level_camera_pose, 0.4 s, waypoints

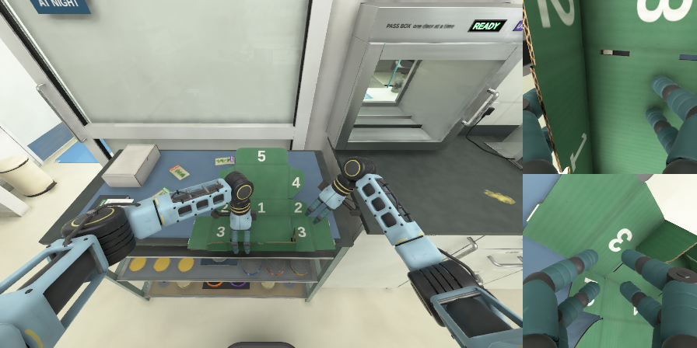R 184 569 373, -41 91 -9, -63 -36 -69, 21, tips 19 -19 131, 19 18 131, -19 18 131, -19 -18 131. L -64 617 313, 0 98 -20, 0 20 98, 77, tips 19 47 131, 19 -46 131, -19 -46 131, -19 46 131. Base. Head 0 45. Camera 1529, 0 70 71, 100 0 0
R546642343459591491437464431021t500500500i500500500m500500500r500500500 L484654328500598480500520598077t500500500i500500500m500500500r500500500 B500500500 E500500

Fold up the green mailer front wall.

R553651359471595486461476411024t500498500i500501500m500501500r500499500 L484657328499597475500525597083t500508499i500501500m500502500r500511500
